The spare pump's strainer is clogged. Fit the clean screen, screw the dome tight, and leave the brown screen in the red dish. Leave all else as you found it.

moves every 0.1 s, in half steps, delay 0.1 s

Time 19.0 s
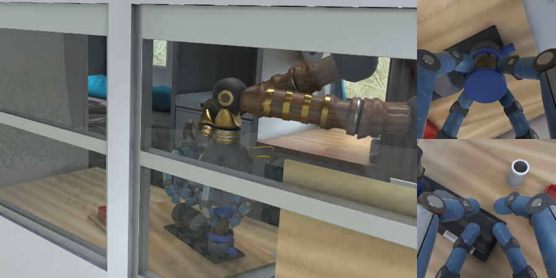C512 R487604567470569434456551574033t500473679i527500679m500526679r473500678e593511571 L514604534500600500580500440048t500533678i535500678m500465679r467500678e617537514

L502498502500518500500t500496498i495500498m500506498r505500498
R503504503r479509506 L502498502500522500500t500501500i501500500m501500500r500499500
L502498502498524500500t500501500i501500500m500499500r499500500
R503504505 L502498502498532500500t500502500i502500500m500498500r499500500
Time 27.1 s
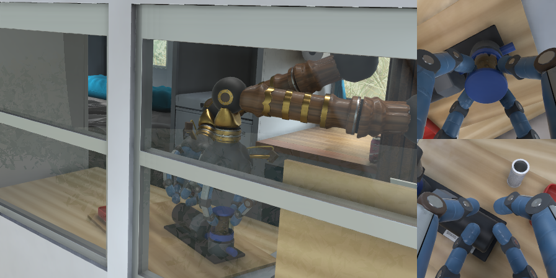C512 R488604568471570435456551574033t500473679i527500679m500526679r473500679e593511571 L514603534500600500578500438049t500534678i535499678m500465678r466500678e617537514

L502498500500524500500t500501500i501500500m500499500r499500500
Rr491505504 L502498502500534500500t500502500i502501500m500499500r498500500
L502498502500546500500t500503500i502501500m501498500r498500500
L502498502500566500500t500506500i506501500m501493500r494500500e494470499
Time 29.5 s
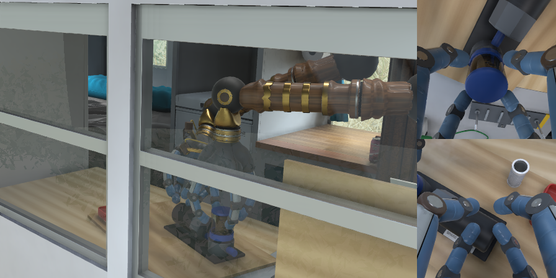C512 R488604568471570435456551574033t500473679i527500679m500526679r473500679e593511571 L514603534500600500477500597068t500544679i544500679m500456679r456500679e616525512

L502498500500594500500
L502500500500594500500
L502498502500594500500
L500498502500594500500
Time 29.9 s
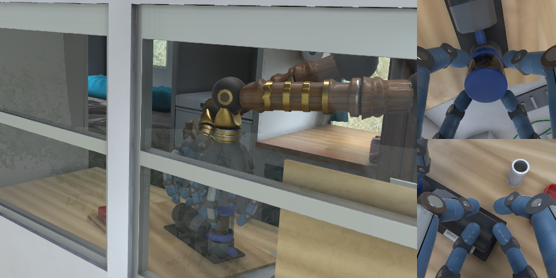C512 R488604568471570435456551574033t500473679i527500679m500526679r473500679e593511571 L514603534500600500548500588068t500544679i544500679m500456679r456500679e616524512

Rr491505503 L500498502500594502500
L502498502500592502500
L502498500500592500500e492508507
L500498500498576500500
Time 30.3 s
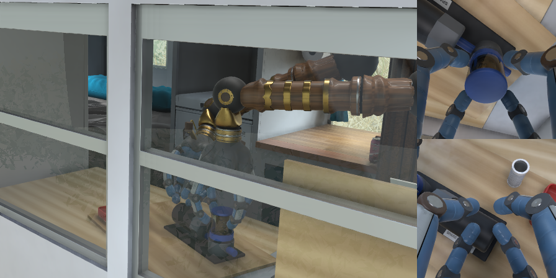C512 R488604568471570435456551574033t500473679i527500679m500526679r473500679e593511571 L514603534499600500594500534068t500544679i544500679m500456679r456500679e616523512

L500500502500538500500
L502498502
L502498502500500500500
hold
L502498500500496500500t500495500i494500500m500505500r505500500
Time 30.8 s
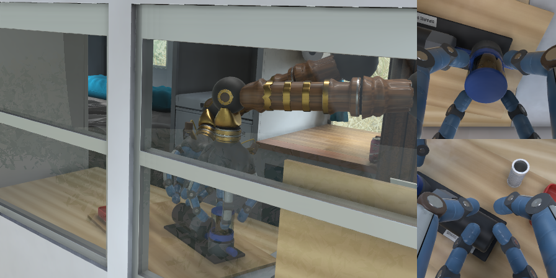C512 R488604568471570435456551574033t500473679i527500679m500526679r473500679e593511571 L514603534500600500600500509068t500544679i544500679m500456679r456500679e616524512

L502498500500488500500t500489500i489500500m500511500r511500500
L502500502500480500500t500488500i488500500m500512500r512500500
L502500502500478500500t500496499i494500498m500505498r506500498
L502498500500474500500t500493496i487500494m500511495r511500495
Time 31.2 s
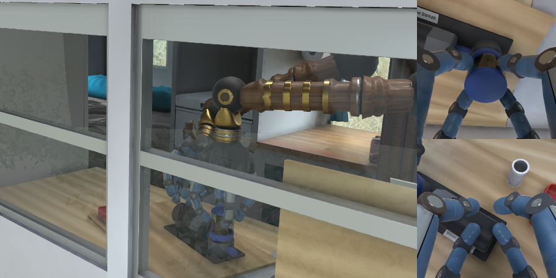C512 R488604568471570435456551574033t500473679i527500679m500526679r473500679e593511571 L514603534500600500599500517052t500535679i536500680m500464679r464500679e616524512

L502500500500464500500t500488493i480500490m500519490r518500490
Rr491504504 L500498502498446500500t500486493i478500489m500521490r520501490
L502496502498424500500t500487494
L502496500500412500500i479499490m499520491
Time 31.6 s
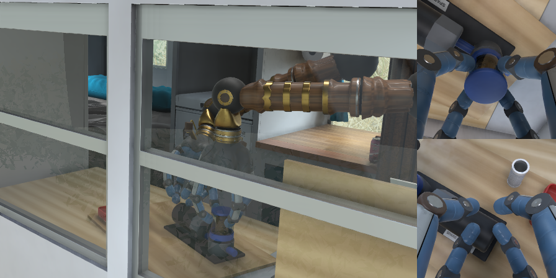C512 R488604568471570435456551574033t500473679i527500679m500526679r473500679e593511571 L514604534500600500589500545049t500534678i535501678m501465678r466499678e616524512

L502496500500408500500
L502496500500406500500
L502496500500404502500e500512502
Rr491505503 L502496500500404502500
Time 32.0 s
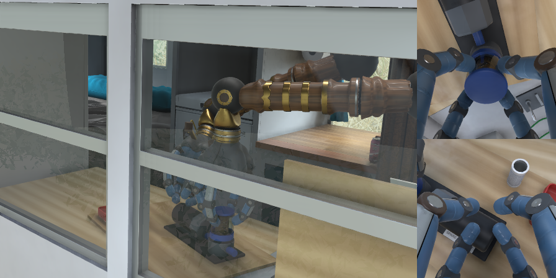C512 R488604568471570435456551574033t500473679i527500679m500526679r473500679e593511571 L514604534500600500539500592049t500534678i535501678m500466678r466500678e616524512

L502496500500406500500
L502496500500406500500
L502496500500406500500
L502496500500406500500i479498490
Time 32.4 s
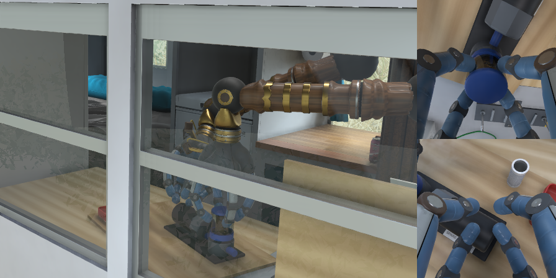C512 R488604568471570435456551574033t500473679i527500679m500526679r473500679e593511571 L514604534500600500467500594049t500534678i535501678m500466678r466500678e617525512

L502496500500406500500
L502496500500406500500
L502496500500406500500
L502496500500406500500e494512507
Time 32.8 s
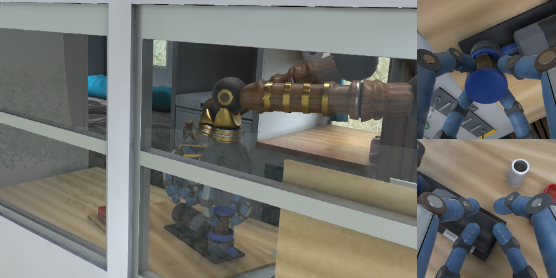C512 R488604568471570435456551574033t500473679i527500679m500526679r473500679e593511571 L514603534500600500413500549049t500534678i534500678m500466678r466500678e616526512

L502496500500406500500
L502496500500406500500
L502496500500406500500
L502496500500406500500
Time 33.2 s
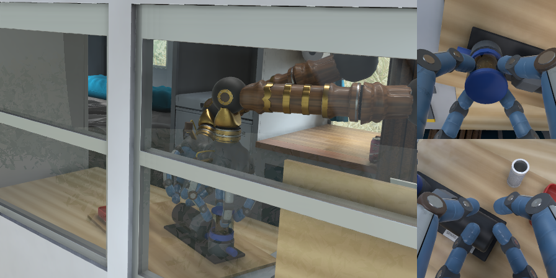C512 R488604568471570435456551574033t500473679i527500679m500526679r473500679e593511571 L514603534500600500402500478049t500534678i534500678m500466678r466500678e617527512

Rr491506503 L504496501500406500500
L504496501500406500500
Rr491506504 L502496500500406500500
L502496500500406500500e492514509
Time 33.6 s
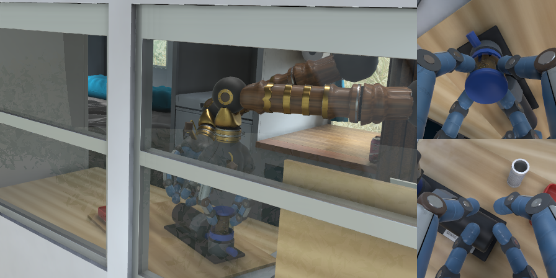C512 R488604568471570435456551574033t500473679i527500679m500526679r473500679e593511571 L514603534499600500441500419049t500534678i534500678m500466678r466500678e617528512

L502496500500406500500
L502496502500406500500
L502496502500406500500
L502498502500406500500
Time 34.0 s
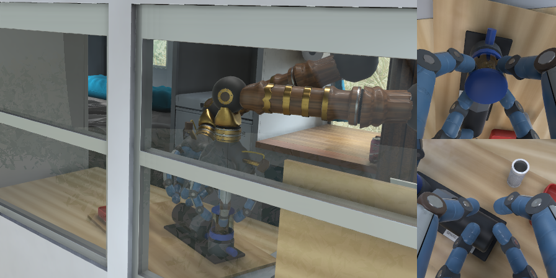C512 R488604568471570435456551574033t500473679i527500679m500526679r473500679e593511571 L514603534500600500510500401049t500534678i534500678m500466678r466500678e617530513

L502500502502406500500e496526509
L502498502502408500500
L502492500500438500500
L502478502
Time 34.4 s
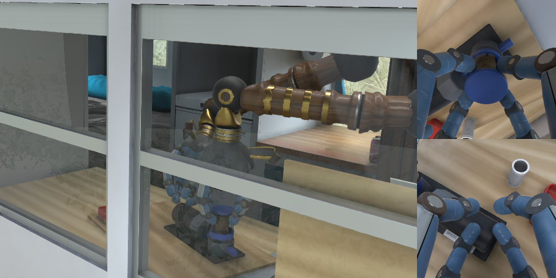C512 R488604568471570435456551574033t500473679i527500679m500526679r473500679e593511571 L514603534500600500574501432049t500534678i534500678m500466678r466500678e617534513

L502482502500496500500
Rr491505503 L502492502500500500500
hold
hold
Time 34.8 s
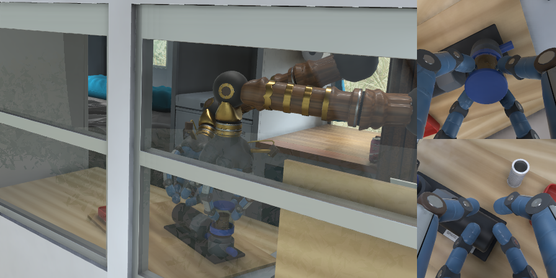C512 R488604568471570435456551574033t500473679i527500679m500526679r473500679e593511571 L514600534500600500580500441049t500534678i534500678m500466678r466500678e617533513

R502476502t500498500i501500500m500502500r490505503 L500470502i480499491m501519492r519500492
R506450499502500500500t500493500i507500500m500507500r483505503 L502442500
R531438490511500496500t500488500i512500500m500513500r485500500 L506420499
R555440483522500490500t500488500i513500501m500513501r493496498 L514414493
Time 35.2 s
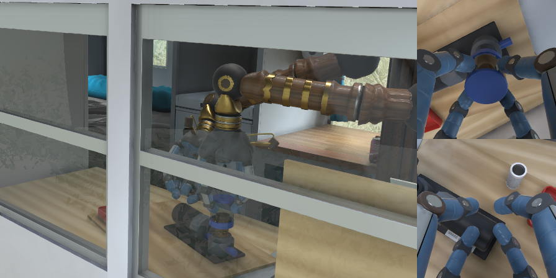C512 R488599567471570435456551574037t500471679i528500679m500528678r464505682e595508571 L514594534500600500580500440049t500534678i534500678m500465678r466500678e617529512

R568454478529500488500r499495498 L539436471
R571472474532500486500i504500500m500504500r502497498e578460498 L562470448e546502455
R566482467532500486500 L575492436
R558482459534500485500 L575500436
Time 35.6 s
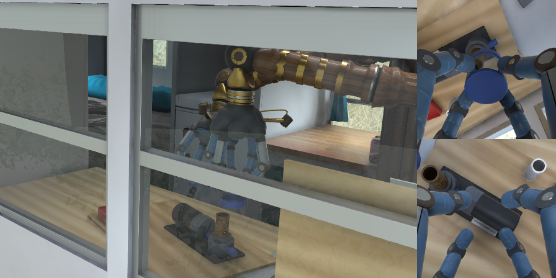C512 R502590564477583450460539583061t500459679i540500679m500540679r458500680e612497570 L522581528499600499580500440049t500534678i534500678m500465678r466500678e623524505

R545484452534500485500 L574500438
R532486443532500486500 L576498439
R522492435532500486500 L574498440
R513494429532500486500e470520496 L571500444
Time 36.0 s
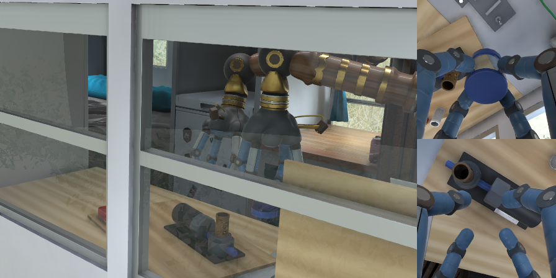C512 R512588553487595472464522590062t500459679i540500679m500541679r459500679e623495570 L538581513499600500580501440049t500534678i534500678m500465678r466500678e640526493

R506498426532500486500 L557500453
R503504429528500485500 L542498466
R502522451519500490500 L522498484
R501536478509500496500
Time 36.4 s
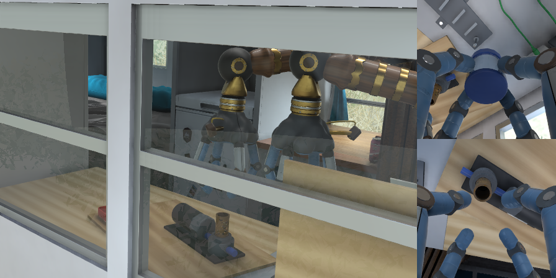C512 R515588537498600496465503594062t500459679i540500679m500541679r459500679e616501569 L551581502499600500580501440049t500534678i534500678m500465678r466500678e654527487

R501526494
R502508502
R501498504498498500500
R502498502 L502498502
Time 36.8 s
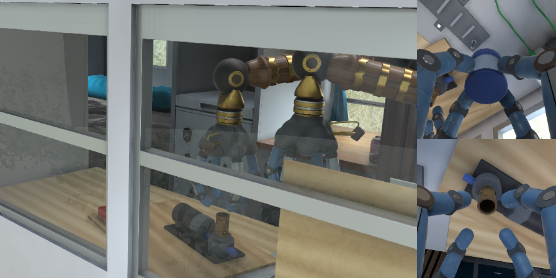C512 R514593534500600501465499594062t500459679i540500679m500541679r459500679e613506569 L552581502499600500580501440049t500534678i534500678m500465678r466500678e654527487

R500504502t500504500i498500500m500498500r502500500
R500526502t500506500i495500500m500496500r505500500e486516499
R498548502498500500500m500496500e482522500
R497554503t500506500i495500500m500495500r505500500
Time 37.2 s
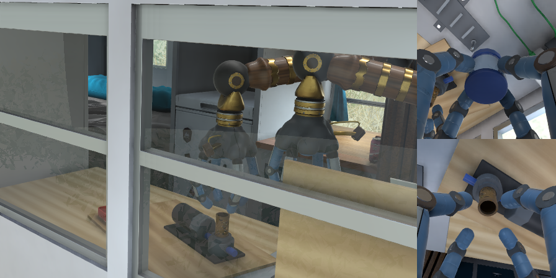C512 R515595534500600500465500593057t500462679i539500679m500539679r460500679e612507569 L552581501500600500580500440049t500534678i534500678m500465678r466500678e654527487

R499548504t500506500i495500500m500495500r505500500 Lt500487494i480498491m501520491
R502526502t500506500i495500500m500495500r505500500
Rt500506500i495500500m500495500r505500500
Rt500506500i495500500m500495500r505500500
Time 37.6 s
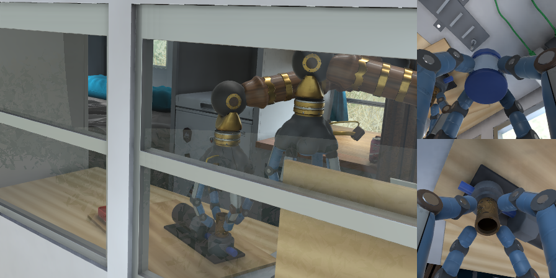C512 R514606534500600500465500593044t500470679i533500679m500534679r466500679e611512568 L552581501500600500580500440049t500534678i534500678m500465678r466500678e654528486

Rt500506500i495500500m500495500r505500500
Rt500506500i495500500m500495500r505500500
Rt500506500i495500500m500495500r505500500
Rt500506500i495500500m500495500r505500500
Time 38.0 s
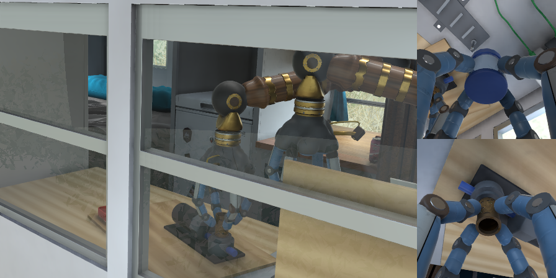C512 R514605534500600500465500593032t500477679i527500679m500528679r472500679e611512568 L552581501500600500580500440049t500534678i534500678m500465678r466500678e654528486

Rt500500499i499500500m500500499r505500500
Rm500500499r505500500
Rt500502499i497500499m500497499r501500500
Rt500508497i491500496m500491497r505500497
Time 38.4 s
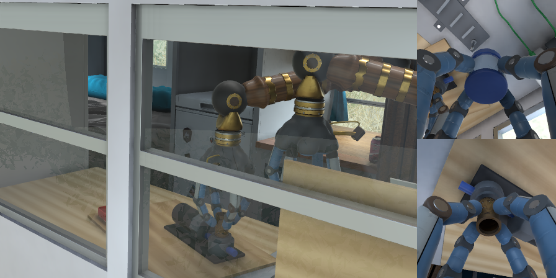C512 R514605534500600500465500593031t500477680i526500680m500528679r476500680e611512568 L552581501500600500580500440049t500534678i534500678m500465678r466500678e654528486

Rt500512496i486500494m500486495r511500494
R499496504t500514494i483500492m500483492r515500492
R499478504m501483492
R499454504t500512494i484499492m501482491
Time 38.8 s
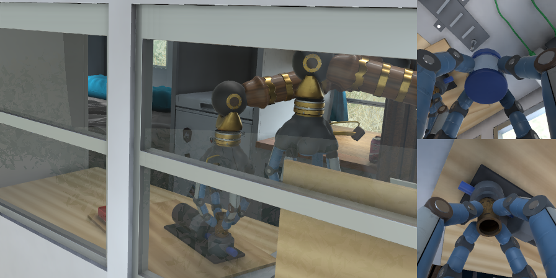C512 R514605534500600500464500593027t500480680i524501679m499527680r477500679e611512568 L552581501500600500580500440049t500534678i534500678m500465678r466500678e654528486

R490430510m501483492e487466503
R475424521
R447452538
R425486554e427504507
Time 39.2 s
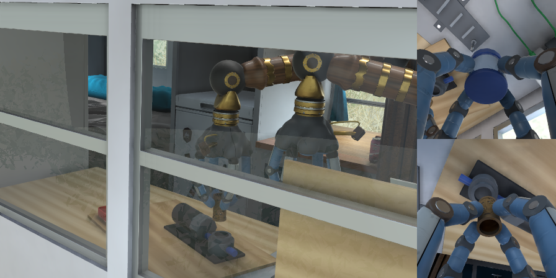C512 R512592536500600499465501594027t500480680i524501679m499527679r478501679e610505569 L552581501499600500580500440049t500534678i534500678m500465678r466500678e654528486

R413502561e416506511
R413504561e413506514
R415502562e417512517
R417502562e414512521
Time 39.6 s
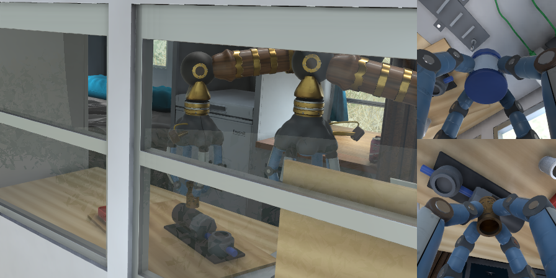C512 R494591548501600500465500594027t500480680i524501679m499527679r478501679e595504571 L552581501500600500580500440049t500534678i534500678m500465678r466500678e654528487

R415502562e413516525
R416502560e412518528
R415504562e409514534
R415504562e410518538
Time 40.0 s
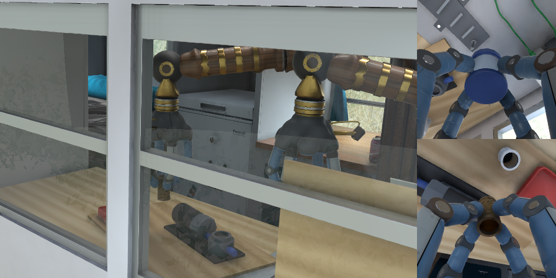C512 R475592561501600500464500593027t500480680i524501679m499527679r478501679e577506576 L552581501499600500580500440049t500534678i534500678m500465678r466500678e654528486

R415502562e409516544
R418506560e410520548
R425526554e420534549
R441548545m502483492r514500492e429544544
